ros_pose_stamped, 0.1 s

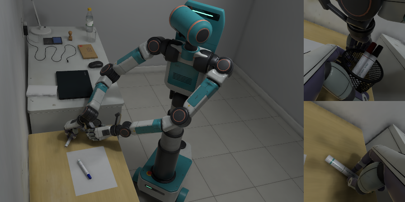R 473 -464 16, -1 0 -100, 28 -96 0, 0, tips 15 40 122, 16 65 123, 6 35 84, -8 30 73, -17 31 65. L 375 -378 56, -37 -79 -50, -91 42 0, 78, tips 15 -4 122, 21 -100 120, 4 -93 123, -12 -93 120, -28 -92 103. Camera 1488 369 1267, -76 -28 -59, -44 89 13
right_pose: {position: {x: 0.4734, y: -0.4641, z: 0.0156}, orientation: {x: -0.990, y: -0.143, z: 0.003, w: 0.001}}
right_gripper: {position: 0.0000}
right_thumb: {thumb_x: 0.0153, thumb_y: 0.0399, thumb_z: 0.1219}
right_index: {index_x: 0.0156, index_y: 0.0647, index_z: 0.1226}
right_middle: {middle_x: 0.0063, middle_y: 0.0355, middle_z: 0.0841}
right_ring: {ring_x: -0.0080, ring_y: 0.0301, ring_z: 0.0730}
right_little: {little_x: -0.0173, little_y: 0.0308, little_z: 0.0648}
left_pose: {position: {x: 0.3754, y: -0.3777, z: 0.0560}, orientation: {x: 0.464, y: -0.730, z: 0.269, w: 0.424}}
left_gripper: {position: 0.0778}
left_thumb: {thumb_x: 0.0150, thumb_y: -0.0037, thumb_z: 0.1221}
left_index: {index_x: 0.0211, index_y: -0.0997, index_z: 0.1199}
left_middle: {middle_x: 0.0040, middle_y: -0.0933, middle_z: 0.1230}
left_ring: {ring_x: -0.0124, ring_y: -0.0928, ring_z: 0.1196}
left_little: {little_x: -0.0281, little_y: -0.0922, little_z: 0.1027}

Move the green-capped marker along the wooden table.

right_pose: {position: {x: 0.4774, y: -0.4638, z: 0.0241}, orientation: {x: -0.990, y: -0.143, z: 0.003, w: 0.001}}
right_gripper: {position: 0.0005}
right_thumb: {thumb_x: 0.0172, thumb_y: 0.0593, thumb_z: 0.1132}
right_index: {index_x: 0.0182, index_y: 0.0479, index_z: 0.1187}
right_middle: {middle_x: 0.0063, middle_y: 0.0338, middle_z: 0.0808}
right_ring: {ring_x: -0.0080, ring_y: 0.0291, ring_z: 0.0690}
right_little: {little_x: -0.0157, little_y: 0.0309, little_z: 0.0608}
left_pose: {position: {x: 0.3754, y: -0.3777, z: 0.0561}, orientation: {x: 0.465, y: -0.730, z: 0.269, w: 0.423}}
left_gripper: {position: 0.0629}
left_thumb: {thumb_x: 0.0157, thumb_y: -0.0222, thumb_z: 0.1212}
left_index: {index_x: 0.0215, index_y: -0.0961, index_z: 0.1208}
left_middle: {middle_x: 0.0041, middle_y: -0.0846, middle_z: 0.1229}
left_ring: {ring_x: -0.0124, ring_y: -0.0924, ring_z: 0.1196}
